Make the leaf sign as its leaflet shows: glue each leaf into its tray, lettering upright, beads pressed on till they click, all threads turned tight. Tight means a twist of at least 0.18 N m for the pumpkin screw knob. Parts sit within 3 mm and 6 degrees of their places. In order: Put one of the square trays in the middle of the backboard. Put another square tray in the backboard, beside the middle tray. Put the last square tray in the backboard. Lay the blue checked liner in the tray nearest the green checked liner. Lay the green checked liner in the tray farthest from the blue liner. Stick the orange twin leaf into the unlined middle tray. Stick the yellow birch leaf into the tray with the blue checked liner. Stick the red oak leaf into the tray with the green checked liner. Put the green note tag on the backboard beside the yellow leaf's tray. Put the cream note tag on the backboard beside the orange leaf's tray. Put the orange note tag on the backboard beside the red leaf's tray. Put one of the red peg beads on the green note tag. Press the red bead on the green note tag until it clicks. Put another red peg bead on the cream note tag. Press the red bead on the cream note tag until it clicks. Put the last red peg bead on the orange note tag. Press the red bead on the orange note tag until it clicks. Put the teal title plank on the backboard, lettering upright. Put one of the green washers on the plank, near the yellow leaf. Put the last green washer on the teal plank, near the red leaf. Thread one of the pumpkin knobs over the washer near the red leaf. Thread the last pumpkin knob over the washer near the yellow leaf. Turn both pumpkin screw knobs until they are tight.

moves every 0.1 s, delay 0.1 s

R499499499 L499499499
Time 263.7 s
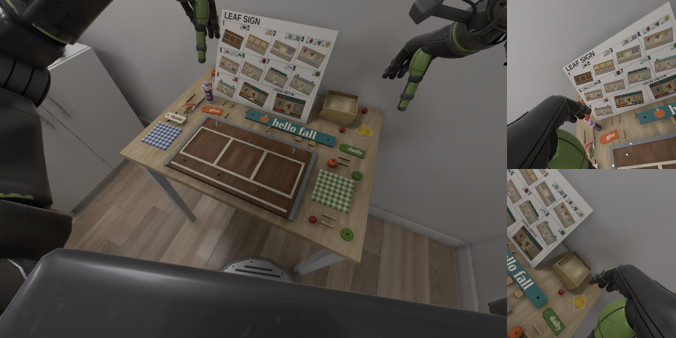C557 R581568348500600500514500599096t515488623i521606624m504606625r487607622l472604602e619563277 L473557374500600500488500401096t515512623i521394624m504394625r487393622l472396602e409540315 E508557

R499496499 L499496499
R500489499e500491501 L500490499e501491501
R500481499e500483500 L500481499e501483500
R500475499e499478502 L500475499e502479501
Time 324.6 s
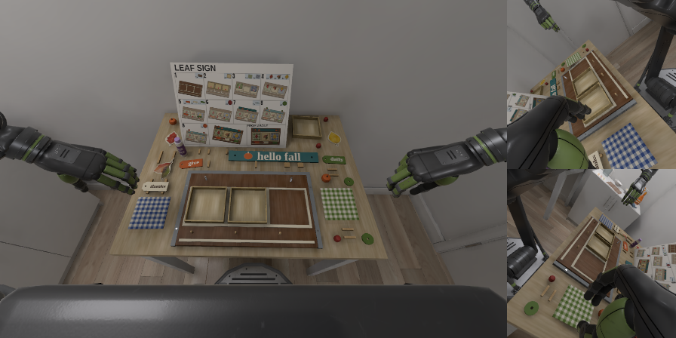C556 R593604304501600500400501502028t515525624i523569625m506568625r490540566l478539559e638552233 L410607306500600500400500500096t515512623i521394624m504394625r487393622l472396602e369550237 E500556

B483479500
hold
hold
hold
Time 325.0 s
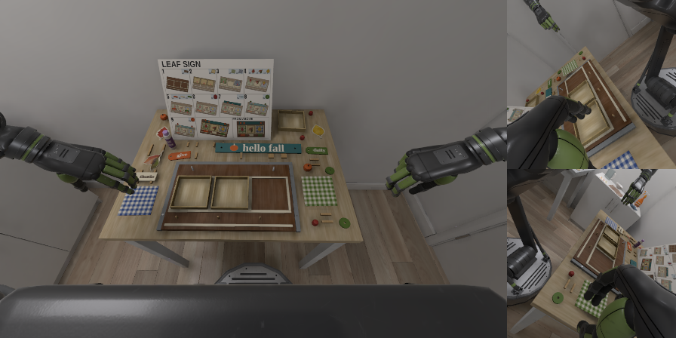C555 R590605306500600501400500502028t515525624i523569625m506568625r490540566l478539559e632552240 L408606308499600501400499500096t515512623i521394624m504394625r487393622l472396602e363551242 E500556

hold
hold
hold
hold
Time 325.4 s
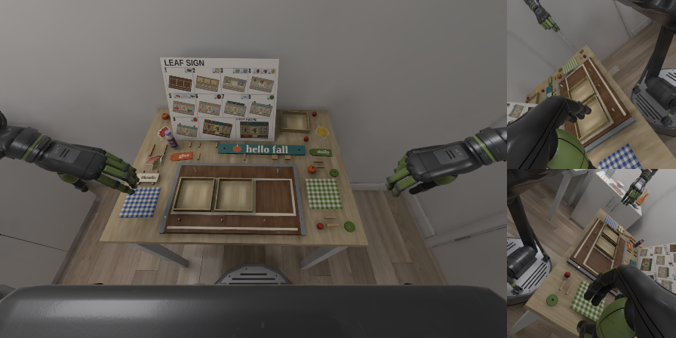C556 R592604305501600500400501502028t515525624i523569625m506568625r490540566l478539559e635552237 L409607307500600500400500500096t515512623i521394624m504394625r487393622l472396602e366551240 E500556

hold
hold
hold
R495502509500504500500
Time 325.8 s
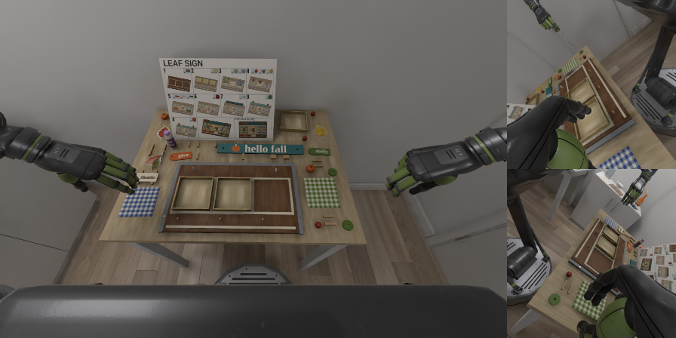C556 R592605305500600500400500502028t515525624i523569625m506568625r490540566l478539559e634552237 L409607307500600500400500500096t515512623i521394624m504394625r487393622l472396602e366551240 E500556

R491506518501509501500
R487510527502514501500
R484511534502517501500
R482512537502518502500
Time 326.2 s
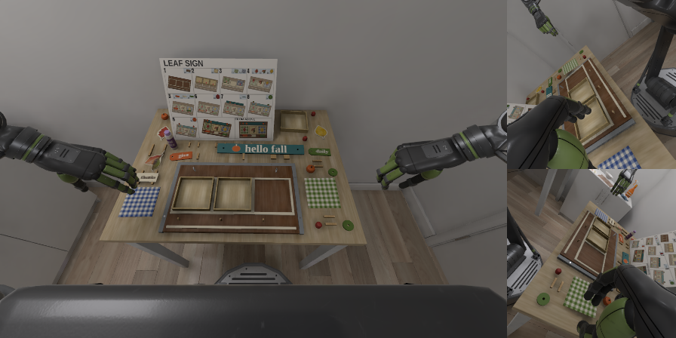C556 R587608315500600501402499518028t515525624i523569625m506568625r490540566l478539559e634553245 L409607307500600500400500500096t515512623i521394624m504394625r487393622l472396602e366551240 E500556

R482512537502518502500
R482512537502518501500
R482512537503518501500
R482512537503518502500
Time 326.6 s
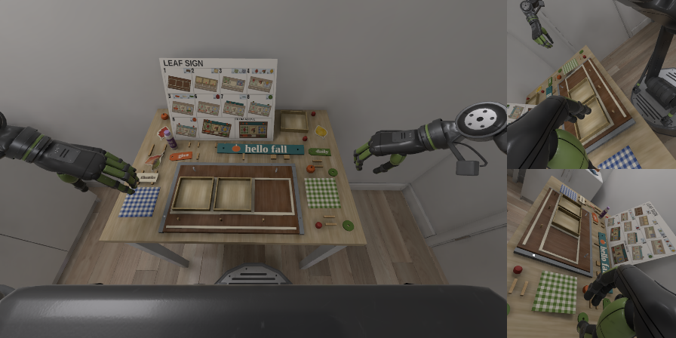C556 R579614331498600504410497544028t515525624i523569625m506568625r490540566l478539559e632554256 L409607307500600500400500500096t515512623i521394624m504394625r487393622l472396602e366551240 E500556

R482511537503518502500
R482512537503518501500e490501531
R482512537503518501500
R482511537503518501500
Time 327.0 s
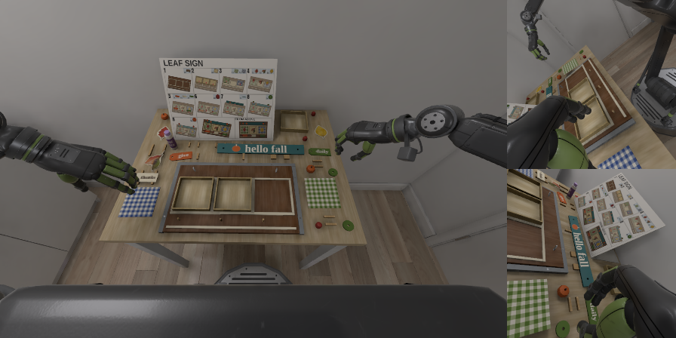C556 R570620350497600508428493569028t515525624i523569625m506568625r490540566l478539559e628555269 L409607307500600500400500500096t515512623i521394624m504394625r487393622l472396602e366551240 E500556

R482512536502519502500
R482511536502519502500
R482512537503518501500
R482512537503518501500
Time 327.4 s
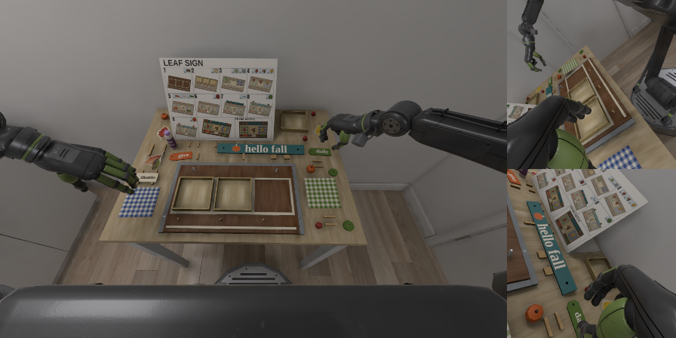C556 R563625365497599510447490584028t515525624i523569625m506568625r490540566l478539559e620559283 L409607307500600500400500500096t515512623i521394624m504394625r487393622l472396602e366551240 E500556

R482512537503519501500
R482511538503519501500
R482511538502519501500
R483512537502519501500e463516528
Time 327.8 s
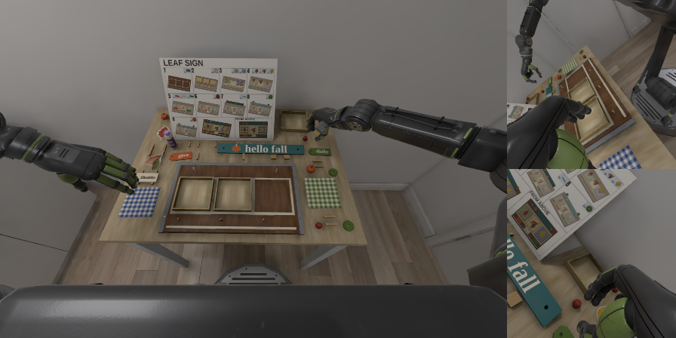C556 R555631381498599513472487595028t515525624i523569625m506568625r490540566l478539559e607566296 L409607307500600500400500500096t515512623i521394624m504394625r487393622l472396602e366551239 E500556

R483512537503519501500e459515527
R483511537503518501500
R484512535502517501500
R488513525502513501500
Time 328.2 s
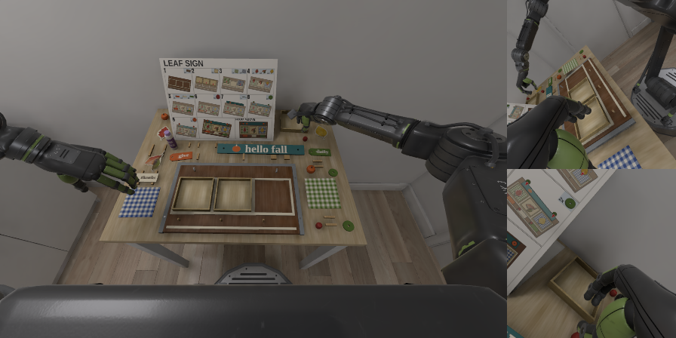C556 R547637398500599516498484599028t515525624i523569625m506568625r490540566l478539559e588573307 L409607307500600500400500500096t515512623i521394624m504394625r487393622l472396602e366551239 E500556

R494513513502508500500
R500508505
hold
hold
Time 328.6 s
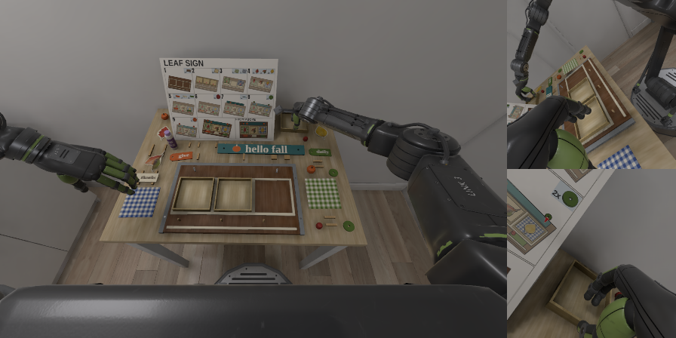C556 R545642404501599517508483598028t515525624i523569625m506568625r490540566l478539559e582576309 L410607307500600500400500500096t515512623i521394624m504394625r487393622l472396602e367550239 E500556

hold
hold
hold
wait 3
R503508497
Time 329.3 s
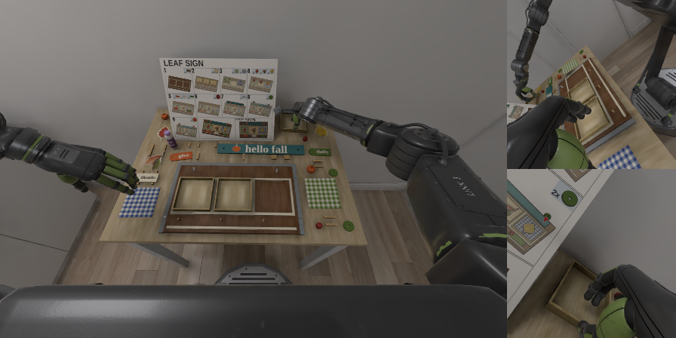C556 R545642404502598517508482598028t515525624i523569625m506568625r490540566l478539559e582576309 L409607307500600500400500500096t515512623i521394624m504394625r487393622l472396602e366551239 E500556

R504516497
R503517497500501501500
R501513498
hold
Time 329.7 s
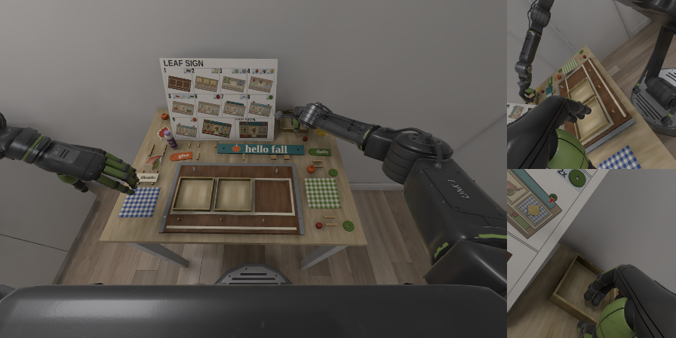C556 R546648403501598517509483598028t515525624i523569625m506568625r490540566l478539559e580580308 L409607307500600500400500500096t515512623i521394624m504394625r487393622l472396602e366551239 E500556

R501501499
hold
hold
Rt500504500i501497500m500495500
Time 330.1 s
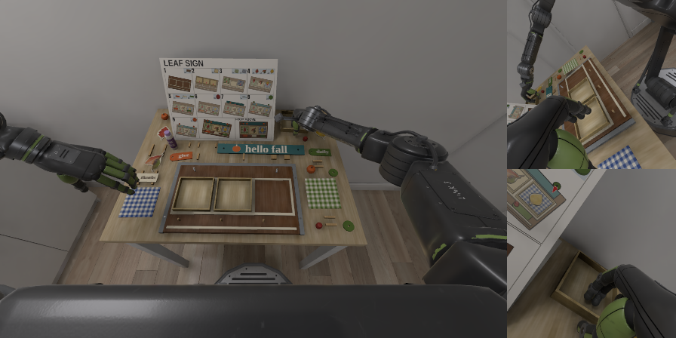C556 R546649403501598517509483598028t515525624i523569625m506568625r490540566l478539559e580580308 L410607307500600500400500500096t515512623i521394624m504394625r487393622l472396602e366551239 E500556

hold
Rt500504500i500497500m500495500
Rt500504500i500497500m500495500
Ri500497500m500495500
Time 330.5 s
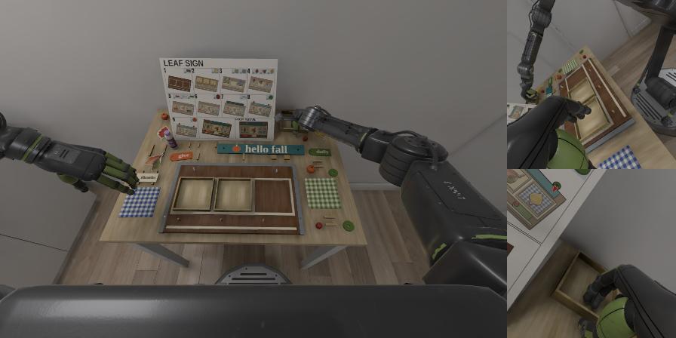C556 R546649403501598517509483598018t515530624i524565625m506562625r490540566l478539559e580580308 L410607307500600500400500500096t515512623i521394624m504394625r487393622l472396602e366551239 E500556

Rt500503500i500497500m500495500
Rt500503500i500497500m500495500
Rt500504500i500496500m500495500
Rt500504500m500495500
